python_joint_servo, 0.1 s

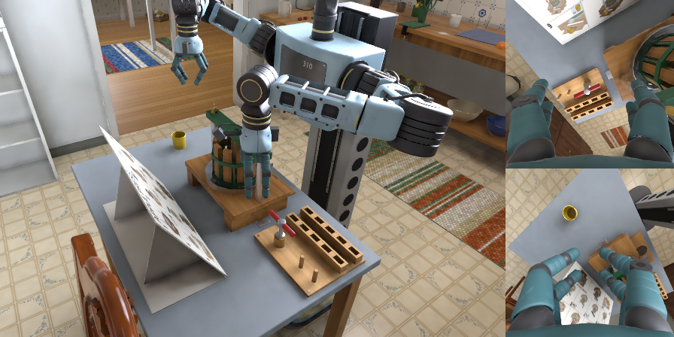R joints 129 70 -102 126 -65 101 94, 352 -247 291, 1 1 -100, -80 60 0, 25, tips 19 -21 131, 19 21 131, -19 21 131, -19 -20 131. L joints 111 57 -98 115 -75 94 -60, 419 209 234, -1 0 -100, -46 -89 1, 112, tips 18 66 131, 19 -66 131, -19 -65 131, -19 65 131. Torso joints 629. Base. Camera 807 749 734, -47 -66 -59, -83 56 4
right.servo_j([2.245, 1.220, -1.780, 2.202, -1.131, 1.763, 1.643])
right.gripper.move(0.025)
right.move_thumb(0.019, -0.021, 0.131)
right.move_index(0.019, 0.021, 0.131)
right.move_middle(-0.019, 0.021, 0.131)
right.move_ring(-0.019, -0.020, 0.131)
left.servo_j([1.933, 1.003, -1.702, 2.011, -1.316, 1.644, -1.049])
left.gripper.move(0.112)
left.move_thumb(0.018, 0.066, 0.131)
left.move_index(0.019, -0.066, 0.131)
left.move_middle(-0.019, -0.065, 0.131)
left.move_ring(-0.019, 0.065, 0.131)
torso.move(0.629)
base.move(0.000, 0.000, 0.000)

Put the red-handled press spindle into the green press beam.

right.servo_j([2.245, 1.229, -1.782, 2.201, -1.140, 1.774, 1.633])
right.gripper.move(0.026)
right.move_thumb(0.018, -0.021, 0.131)
right.move_ring(-0.019, -0.021, 0.131)
left.servo_j([1.859, 1.186, -1.806, 2.201, -1.468, 1.527, -0.757])
left.move_middle(-0.019, -0.066, 0.132)
left.move_ring(-0.019, 0.066, 0.132)
torso.move(0.630)
